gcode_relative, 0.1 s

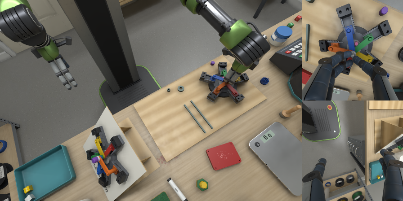R 191 -221 190, 29 0 -96, 96 0 29, 126, tips 0 -75 146, 12 74 147, -12 74 147. L 506 346 89, 0 -6 -100, -26 96 -5, 0, tips 0 8 144, 12 -11 147, -12 -5 146. Base. Camera 685 -86 697, -40 15 -90, 50 86 -8

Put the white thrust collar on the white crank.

T2 G91 G1 X0.0 Y0.0 Z0.0 A0.0 B0.0 C0.0 S9.0
T2 M100 (thumb) 0.0 3.1 -0.1
T2 M100 (index) 0.0 -2.0 0.0
T2 M100 (middle) 0.0 -3.2 0.0
